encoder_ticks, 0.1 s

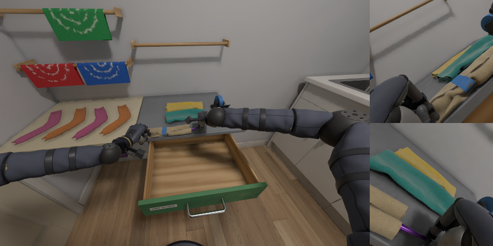R joints 95 33 -105 100 43 -58 79, 638 -85 822, 21 3 -98, 97 12 21, 0, tips 15 40 125, 17 51 125, 6 45 63, -10 43 56, -22 42 51. L joints 86 61 -110 120 -11 -41 106, 586 183 811, 55 -23 -81, -79 18 -59, 0, tips 21 -44 81, 17 -48 124, 7 -43 75, -10 -40 66, -22 -39 60. Torso joints 534. Base. Head 0 39. Camera 136 0 1257, 78 0 -63, 0 -100 0
3134,2420,854,3183,2540,1384,2945,0,15,40,125,17,51,125,6,45,63,-10,43,56,-22,42,51,3025,2745,792,3408,1926,1577,3252,0,21,-44,81,17,-48,124,7,-43,75,-10,-40,66,-22,-39,60,534,0,0,2048,2047,2492

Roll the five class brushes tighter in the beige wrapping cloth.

3134,2420,854,3183,2541,1384,2944,0,18,56,119,18,42,122,6,45,63,-11,43,55,-21,41,51,3024,2744,792,3407,1926,1578,3253,0,21,-44,81,18,-43,122,7,-43,74,-10,-40,66,-23,-39,60,534,0,0,2048,2047,2492
